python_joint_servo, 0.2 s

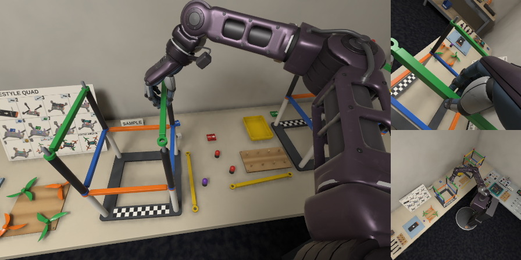R joints 102 46 -93 91 121 -67 -34, 505 -106 1172, -5 0 -100, 23 97 -1, 9, tips 12 28 105, 18 51 105, 3 50 105, -11 49 102, -23 48 91. Torso joints 759. Base. Head -23 47. Camera 125 -33 1480, 63 -26 -73, -39 -92 0
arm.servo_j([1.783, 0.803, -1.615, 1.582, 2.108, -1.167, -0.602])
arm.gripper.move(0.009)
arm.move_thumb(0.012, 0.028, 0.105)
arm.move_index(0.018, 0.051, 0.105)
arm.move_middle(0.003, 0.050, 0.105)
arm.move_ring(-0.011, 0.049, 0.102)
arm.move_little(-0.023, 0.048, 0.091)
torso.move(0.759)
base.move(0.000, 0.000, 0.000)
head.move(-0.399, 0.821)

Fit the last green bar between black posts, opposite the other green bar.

arm.servo_j([1.778, 0.804, -1.616, 1.587, 2.103, -1.161, -0.601])
arm.gripper.move(0.000)
arm.move_thumb(0.011, 0.043, 0.100)
arm.move_index(0.017, 0.044, 0.103)
arm.move_middle(0.003, 0.044, 0.102)
arm.move_ring(-0.010, 0.048, 0.102)
head.move(-0.399, 0.823)
